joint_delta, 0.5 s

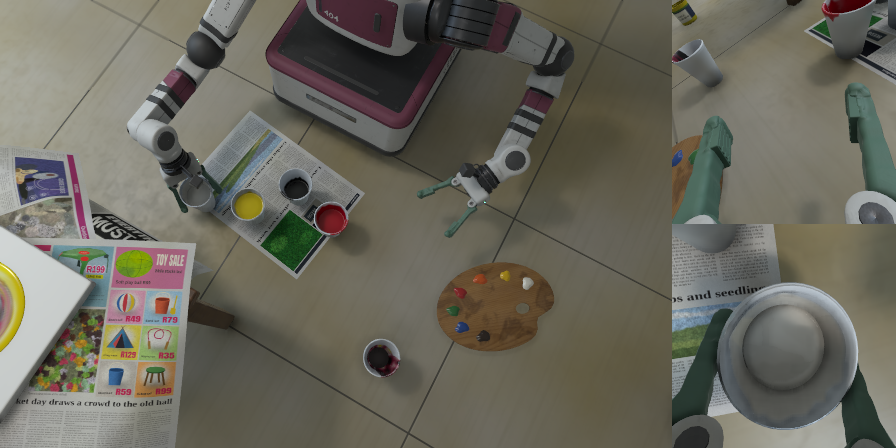R joints 33 23 58 -135 81 -65, 540 -196 59, 21 37 -91, 87 -49 0, 82. L joints -40 43 103 -42 28 -115, 309 340 126, 82 -44 -37, -50 -86 -9, 100. Torso joints 10. Camera 701 301 1245, -22 -13 -97, -49 87 -1

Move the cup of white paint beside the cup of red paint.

R517517585508580563499
